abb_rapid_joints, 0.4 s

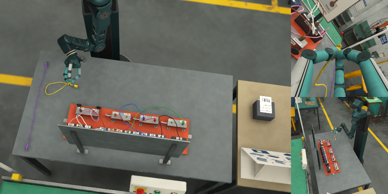R joints 69 2 136 78 -109 28, 402 -221 209, 97 -22 -11, -15 -88 46, 0, tips 0 -12 151, 0 0 145, -11 6 152. Torso joints 650. Base. Camera 1248 0 1927, -37 11 -92, 14 99 6
MoveAbsJ [69.1,2.2,136.4,77.6,-109.3,28.2], vmax, fine, tool0;
g_MoveTo 0.0;
Set_thumb [0.0,-11.5,150.6];
Set_index [-0.3,-0.2,145.1];
Set_middle [-10.8,6.2,151.7];
Set_torso [649.9];
Set_base [0.0,0.0,0.0];

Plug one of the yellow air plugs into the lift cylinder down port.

MoveAbsJ [68.8,2.2,136.4,77.5,-109.2,28.3], vmax, fine, tool0;
g_MoveTo 15.2;
Set_thumb [0.0,9.5,138.2];
Set_index [-15.3,-9.2,132.2];
Set_middle [17.2,-11.8,127.7];
Set_base [-0.3,0.0,12.1];
